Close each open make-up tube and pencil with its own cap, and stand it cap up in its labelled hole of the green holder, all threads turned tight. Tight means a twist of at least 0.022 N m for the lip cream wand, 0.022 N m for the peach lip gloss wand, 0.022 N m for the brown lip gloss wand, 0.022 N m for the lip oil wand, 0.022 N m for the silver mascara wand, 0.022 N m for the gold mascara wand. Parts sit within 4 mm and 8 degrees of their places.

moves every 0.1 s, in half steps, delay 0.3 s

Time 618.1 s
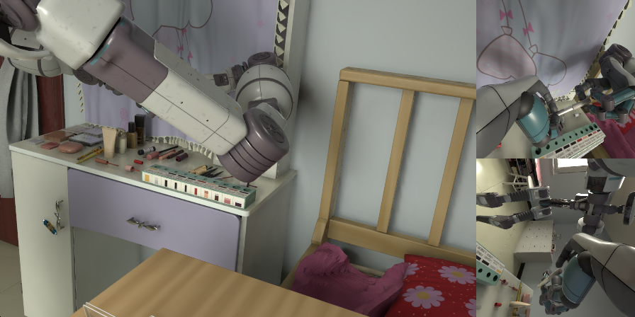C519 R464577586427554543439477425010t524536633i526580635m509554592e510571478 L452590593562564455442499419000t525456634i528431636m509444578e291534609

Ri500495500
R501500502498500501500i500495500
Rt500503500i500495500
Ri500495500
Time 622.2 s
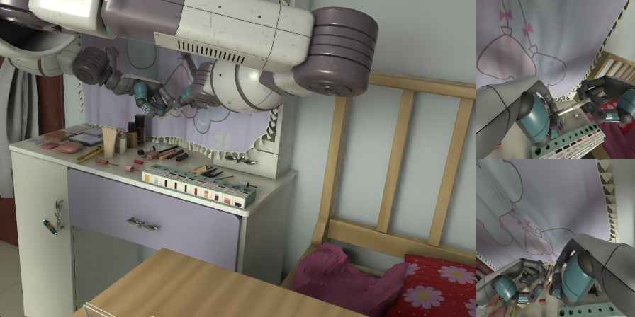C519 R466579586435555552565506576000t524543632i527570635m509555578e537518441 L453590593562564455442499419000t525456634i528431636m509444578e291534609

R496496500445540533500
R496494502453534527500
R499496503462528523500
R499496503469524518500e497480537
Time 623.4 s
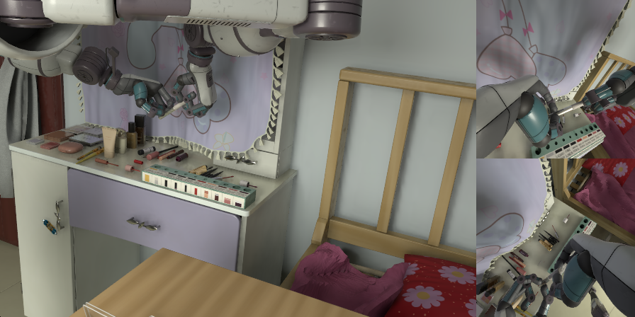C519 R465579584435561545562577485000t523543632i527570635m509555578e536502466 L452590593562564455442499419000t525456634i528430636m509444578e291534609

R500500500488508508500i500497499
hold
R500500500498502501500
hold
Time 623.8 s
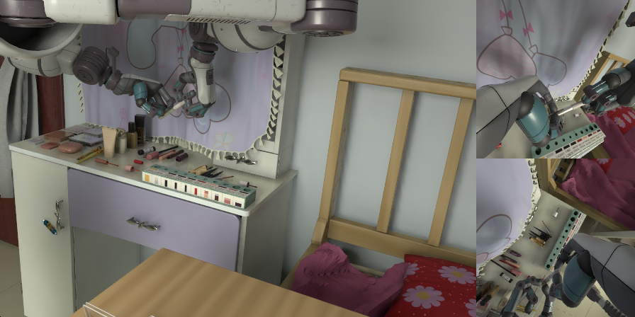C519 R464579584434562544553579469000t523542633i528570635m509555578e535501470 L452590594562564455442499419000t525456634i528430636m509444578e291534609

Rt503505498
Rt503506498i501495498 Lt500496499i501505497
Rt503507497i501494497 Lt500499500i500502499
Rt502506498i501495498 Lt500501500i500499500
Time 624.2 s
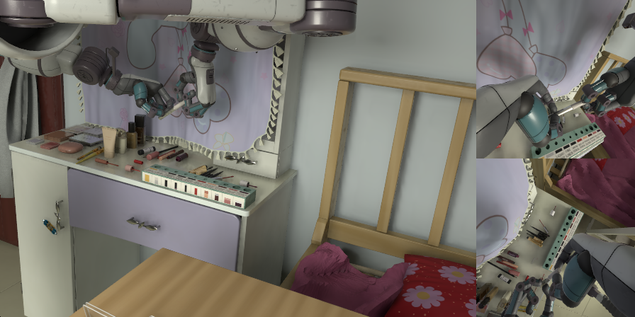C519 R464579584434562543550579464000t523542633i527570635m509555578e535501470 L452590593562564455442499419000t525457634i527430636m509444578e291534609

Rt502504499i500497499
Lt500501500i500499500
Lt500502500i500498500
Rt501504498 Lt500503500i499497500
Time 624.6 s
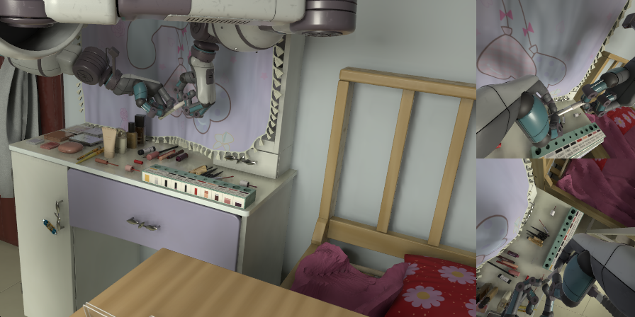C519 R464579584434562543550579464000t524542633i527570635m509555578e535501470 L452590593562564455442499419000t525457634i527430636m509444578e291534609

Lt500506500i499492500m500501504
Lt500509500i499490499m500501507
L497496503t500510500i499489499m500500507
L492492506t500511501i499489500m500500508
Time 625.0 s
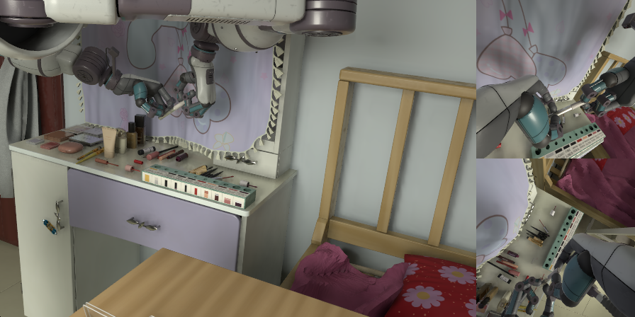C519 R464579584434562543550579464000t525542633i527570636m509555578e535501471 L452590593562564455442499419001t525458634i527429636m509444578e291534609

R500500500507494497500 L485486511t499511502i499489500m500500507
R500500500516486491500 L482480514t497511507i498489505m500501506
R502502499530472480500 L486466517t496511512i497489510m500500504
R502502499543460470500e508502459 L496454519t497509514i497491514m500500502
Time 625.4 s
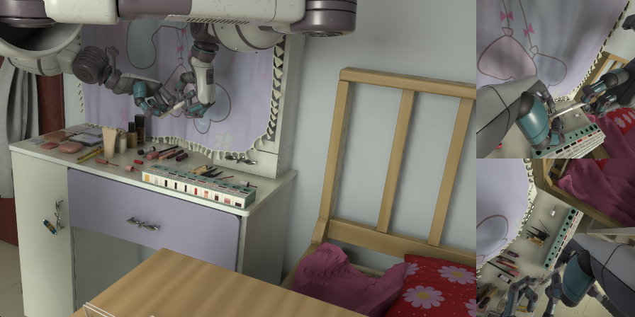C519 R464579584434562543550579464000t525542633i527570636m509555578e535501471 L452590594562564455442499419017t525468634i526417635m509445585e291533609

R504502498555450462500i501496498 L505446526t499507511i498496510
R504502498563444459500t500505498i501495498 L512444532t500501504i499497506e511444515
R504504498566440457500t500506497i501494497 L516458537t499501500
R502502499566440457500t500507497i501493497e507532427 L517472538t497502499
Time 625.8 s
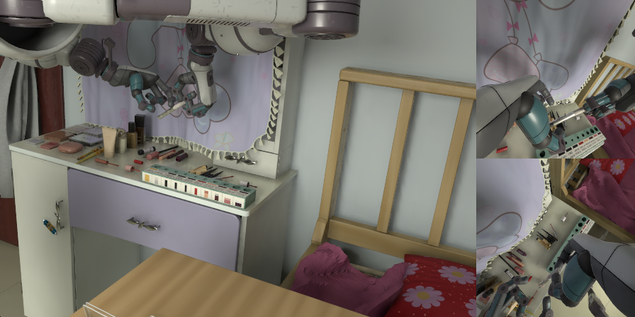C519 R464579585434562543561577483000t525542633i527570636m509555578e536502466 L449585597562564455442499419037t522482644i523403643m509445592e288528609

R503500501566440457500t501508496i501493496 L517502538t500500499
R502500504566440457500t501509496i501492496 L516526541
R499508503559442454500e499542452 L516558541t502499500
R496512502547448453500e498528475 L518580540
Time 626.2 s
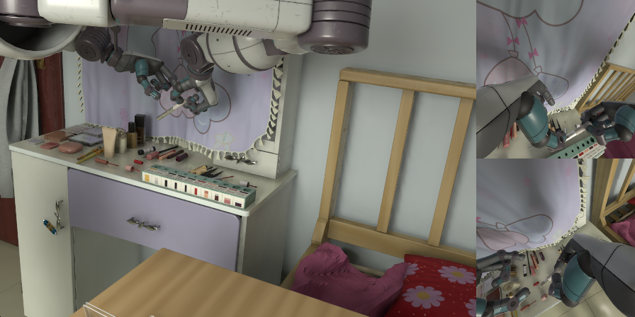C519 R465580585434562543575547546000t524543633i527570635m509555578e537507453 L452575604562564455442499419044t520486650i521398652m509445593e290519612

R489518505526458449500e500498511 L516598537
R484524507506470449500e501472546 L513604534
R476528511483490453500 L509588525
R475532509466512458500t501506498i501494498 L505564517
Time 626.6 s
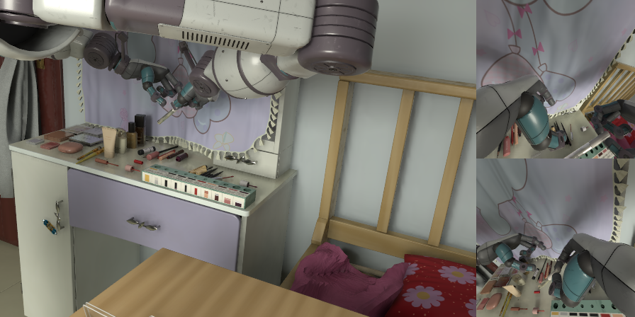C519 R465581585438566541555500583000t524543633i527570635m509555578e537513445 L455584612562564455442499419044t521486650i521398652m509445593e295521613

R475530507456530460500t501505498i501495498e482444637 L504530509
R476534504454540461500e467450661
R474536505456546460500t501507497i501493496e452464677
R474540505461546461500e435482680
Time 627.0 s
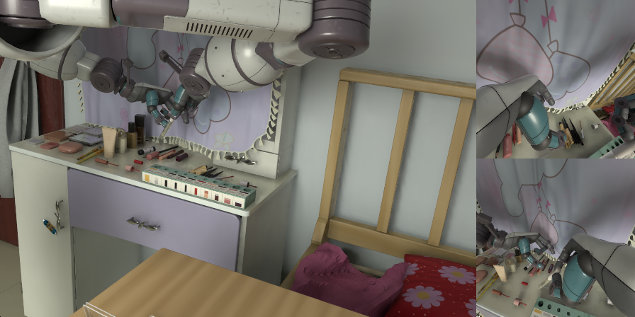C519 R462587587459586530545490589000t524543633i527570635m509555578e537506458 L458602617562564455441499419044t521486650i521398652m509445593e301530613

R478542505469538465500t501508496i501492495e435498654
R485542505479528472500e444508617
R492534501488518483500e464512571
R497520499
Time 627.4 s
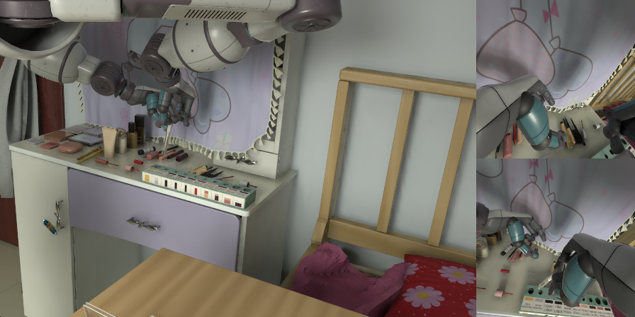C519 R459595587488599512567499574000t524543633i527570635m509555578e529499490 L458603618562564455442499419044t521486650i521398652m509445593e301532612

R501508497
Rt501506498i501495498 L499500498
Rt501503499i501497499m500501500
hold
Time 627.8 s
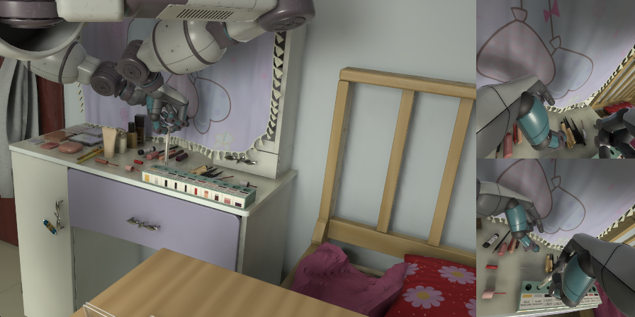C519 R457601587502600503576497564000t524543632i527570635m509555578e521501506 L458603618562564455442499419044t521486650i521398652m509445593e301532612

hold
hold
hold
R500500500501500497500
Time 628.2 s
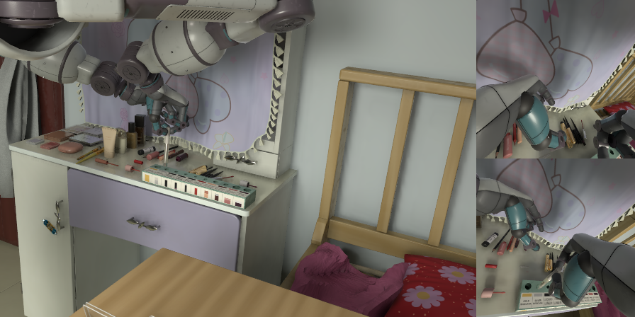C519 R457602587502600503577496564000t525542633i528570636m509556578e521501506 L458603618562564455442499419044t521486650i521398652m509445593e301532612

R500502500
R499504498503500497500
R500506500504500494500
R499504498504500494500
R500504500503500497500
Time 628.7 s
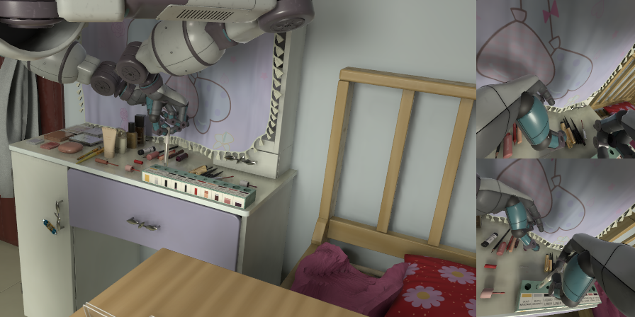C519 R458602587503600503577495564001t525542633i528570636m509556578e521502506 L458603618562564455442499419044t521486650i521398652m509445593e301532612

hold
hold
hold
hold
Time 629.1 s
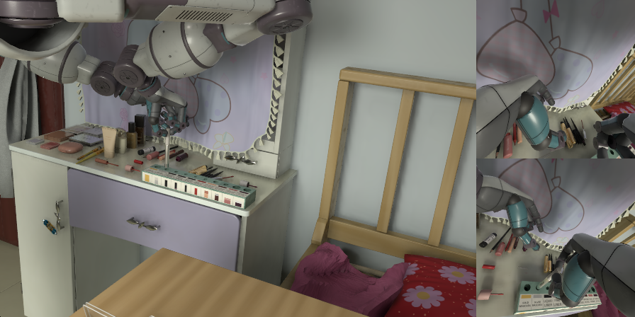C519 R458603587506600506576491564001t525542633i528570636m509556578e520503507 L458603618562564455442499419044t521486650i521398652m509445593e301532612

R501502497
R501504497
R502508499
R500510500
R500512500
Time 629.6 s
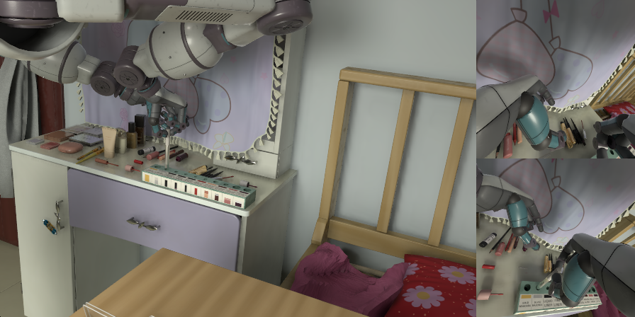C519 R458603586506600506576491564001t525542633i528570636m509556578e520503507 L458603618562564455442499419044t521486650i521398652m509445593e301532612

R500512500
R500512500
R500512500e497504503
R500512500e494500507
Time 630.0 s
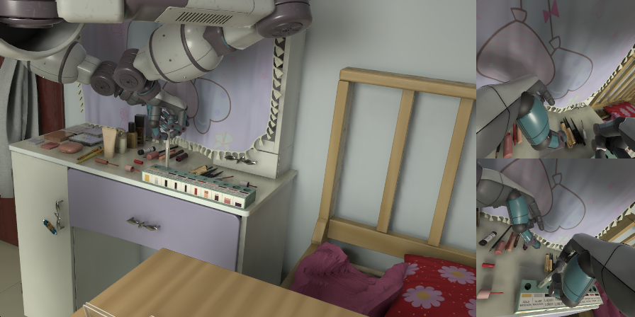C519 R458605586506600506576491564001t525542633i528570636m509556578e520504507 L458603618562564455442499419044t521486650i521398652m509445593e301532612

R500512500e497504503
R498512501e497508503
R500512500
R501510502
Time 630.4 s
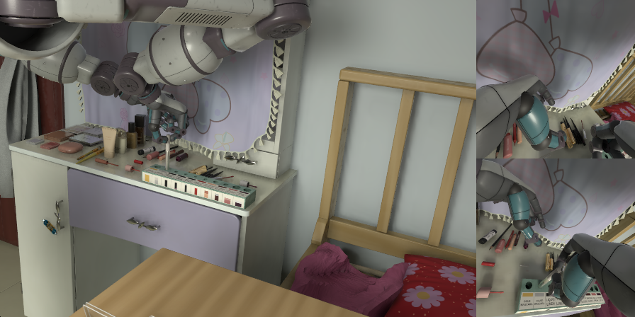C519 R458607586507600506576491564001t525542633i528570636m509556578e519505508 L458603618562564455442499419044t521486650i521398652m509445593e301532612

R502512499
R500508500
R500506500
R500504500
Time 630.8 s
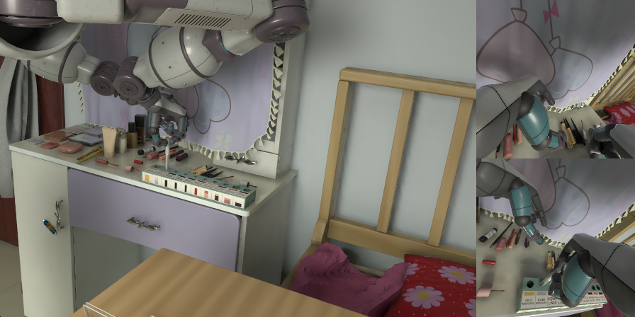C519 R458610587506600506576491564001t525542633i528570636m509556578e519507508 L458603618562564455442499419044t521486650i521398652m509445593e301532612

R500506500
hold
R500500500
Rt500504499i500495498
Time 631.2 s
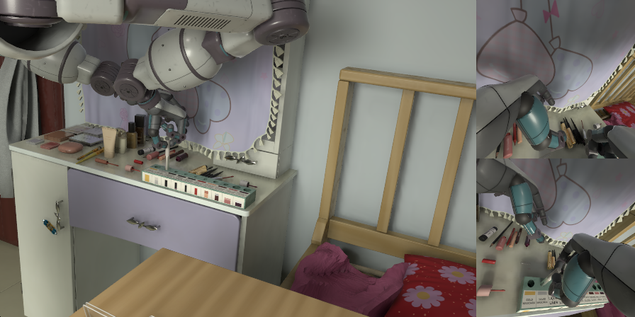C519 R458611587506600506576491564001t525542633i528570636m509556578e519508508 L458603618562564455442499419044t521486650i521398652m509445593e301532612

hold
hold
Ri501495497
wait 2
Rt500502499i500498499
Rt500499500i500500501
Ri500501500
Rt500499500i500501500
Rt500499500
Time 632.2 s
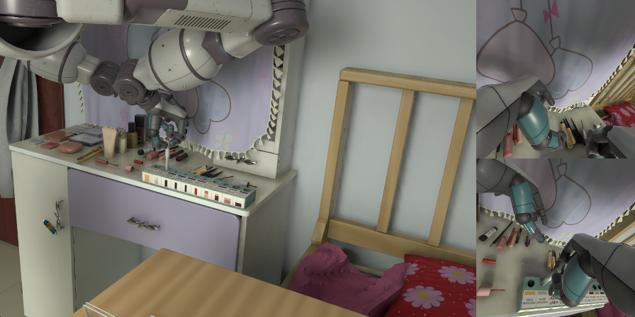C519 R458611587506600506576491564002t524541633i527571636m509556578e519508508 L458603618562564455442499419044t521486650i521398652m509445593e301532612

Rt500498500i500502500
Rt500494500i499506499m500500501
Rt500494500i499509499m500499506
Rt500497500i499506500m500498509
Rm500498509
Rt500502500m500499508
Rm500500506
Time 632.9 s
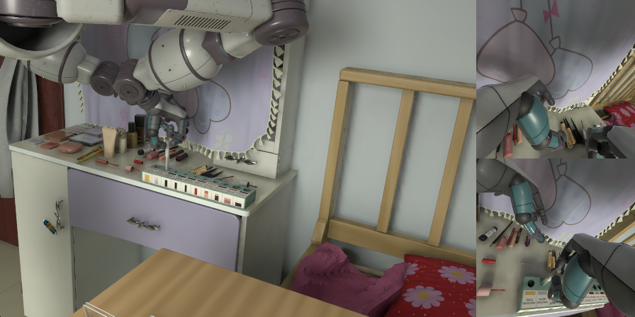C519 R458612587506600506576491564008t524537633i527575635m509556579e519508508 L458603618562564455442499419044t521486650i521398652m509445593e301532612

hold
hold
R500492500t500497501i500503500
R500480500t500494501i499506500
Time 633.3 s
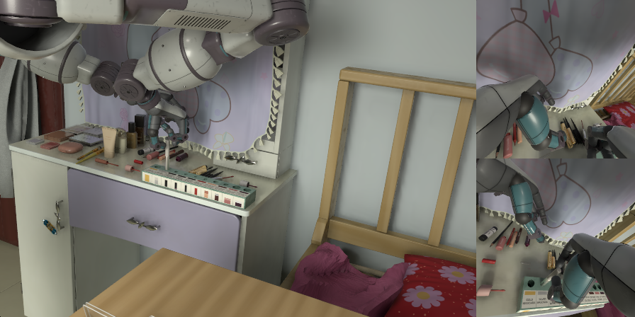C519 R458612587506600506576491564010t524536633i526580635m509554590e519508508 L458603618562564455442499419044t521486650i521398652m509445593e301532612

R502466499500502500500t500490502i499509500
R507456497500504500500t500489501i498510499 L500498500
R527460492501512502500t499489505i498511505e513476479 L502492499498496505500
R553468487502524504500t498489510i498508509e521480464 L505482496497490512500
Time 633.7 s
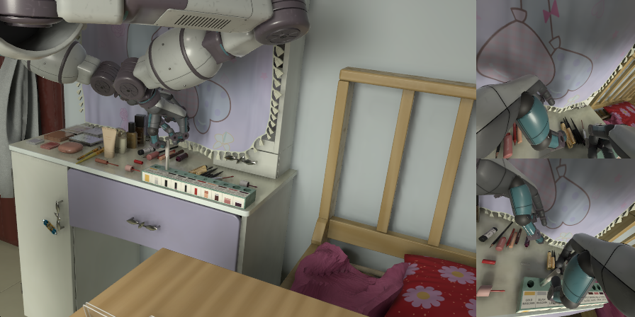C519 R458610587506600506576491564013t524534634i526582636m509554593e519507508 L458603618562564455442499419044t521486650i521398652m509445593e301532612

R584476478501538508500t496490514i497510515e530488445 L510466493497480523500
R605480471502546510500t498495510e535494432 L513456490496470535500
R617480468502550510500t499497506e535496425 L515450489496462539500
R618480470500552509500t498499502e530496430 L516454486495458544500
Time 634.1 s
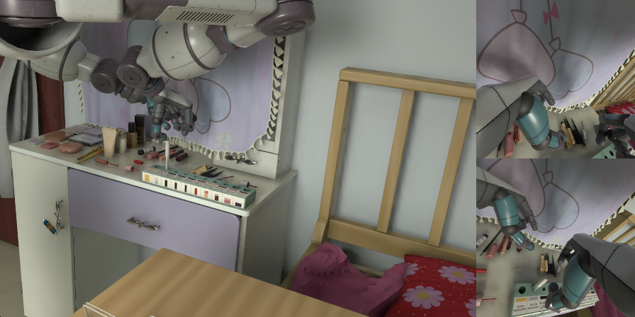C519 R461603586506600506580491560031t523523637i524594638m509554593e522503503 L458602618561565456443497418044t521486650i521398652m509445593e301531613

R619478471500554509500t500497501e525494434 L517464488497454543500
R616482470498554510500t501500500e522494440 L518476487499454542500
R618482470498552510500t501500500e519494444 L517490488500452539500
R618478470497552508500t499501500e518494446 L518496487502450539500
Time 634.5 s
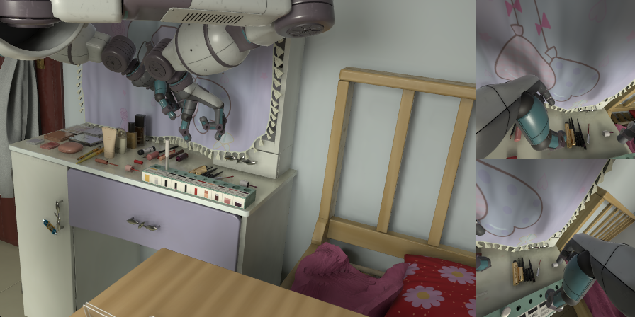C519 R482599580501600507595497531043t521515650i521602651m509554593e529502489 L460594617554577465464484408044t521486650i521398652m509445593e310525615

R618478470497552508500t500499500e514496452 L518510486504448538500e632484496
R616480470497552508500t501500500e511496460 L518522486506446534500e637494488
R610480473497550508500e507494466 L518530487510446533500e634504478
R598484474495544509500e505498476 L518544487511444530500e633522469
